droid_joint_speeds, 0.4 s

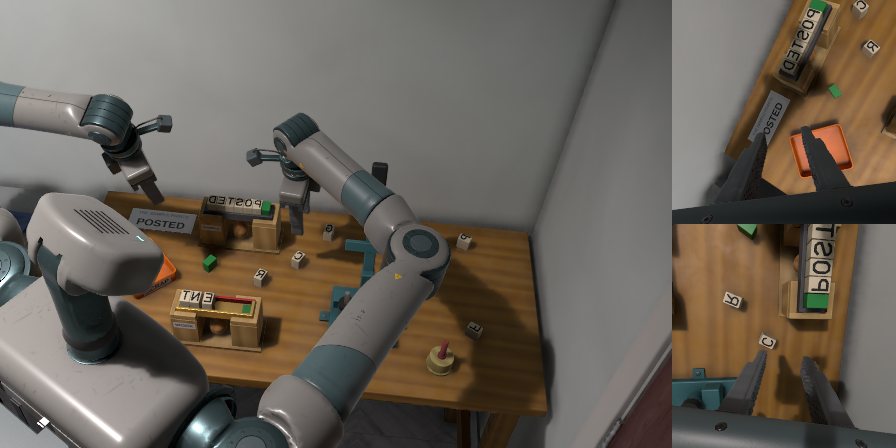R joints 88 1 -85 79 -99 90 -37, 640 121 130, 13 5 -99, 90 41 14, 46. L joints 103 72 -89 141 -97 94 -138, 462 363 208, 33 10 -94, -39 -89 -23, 46. Torso joints 660. Base. Camera -225 -532 1290, 57 37 -73, 59 -81 5

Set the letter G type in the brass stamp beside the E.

[-0.07, -0.41, -0.11, -1.20, 0.04, 0.02, -0.70, 0.64, 0.00, 0.00, 0.00, 0.00, 0.00, 0.00, 0.00, 0.64, 0.000, 0.000, 0.000, 0.000]
